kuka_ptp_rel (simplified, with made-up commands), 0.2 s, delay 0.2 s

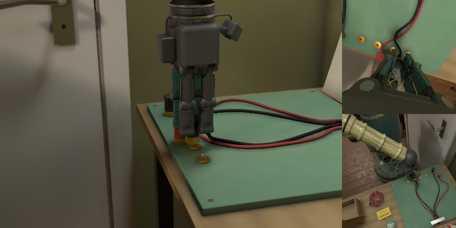R joints 151 10 38 116 -33 -50 56, 591 10 59, 1 0 -100, -4 -100 0, 19. Torso joints 397. Camera 354 -621 323, 29 89 -36, 95 -31 -2

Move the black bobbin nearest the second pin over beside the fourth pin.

PTP_REL {A1 -0.27, A2 -0.23, A3 -0.32, A4 0.31, A5 -0.28, A6 0.76, A7 0.00}
GRIP(8.3)
